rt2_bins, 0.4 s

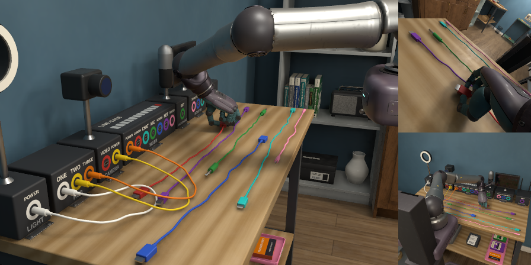R 541 -164 804, 7 -18 -98, -94 -33 -1, 7, tips 18 31 106, 18 62 108, 6 44 64, -9 41 57, -21 41 51. Base. Camera 184 998 1196, 33 -89 -32, -94 -35 0

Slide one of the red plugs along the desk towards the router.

0 137 75 128 127 128 202 255 129 133 126 129 124 125 128 128 128 128 129 128 128 128 128 128 128 128
